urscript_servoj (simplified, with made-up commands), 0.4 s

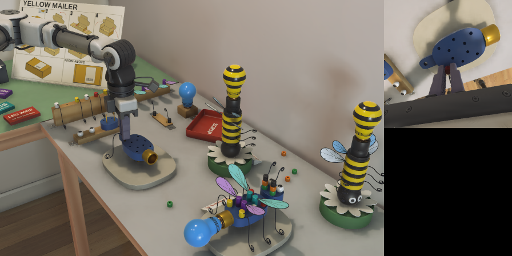R joints -57 87 94 128 -86 -88 121, 615 -46 861, -1 -1 -100, -20 -98 1, 11. Torso joints 633. Base. Camera 135 -984 1493, 52 69 -51, 80 -60 0
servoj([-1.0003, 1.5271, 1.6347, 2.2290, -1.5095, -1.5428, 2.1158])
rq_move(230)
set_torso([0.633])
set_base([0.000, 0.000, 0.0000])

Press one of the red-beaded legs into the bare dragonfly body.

servoj([-1.0006, 1.5142, 1.6578, 2.2277, -1.4839, -1.5319, 2.1154])
rq_move(254)
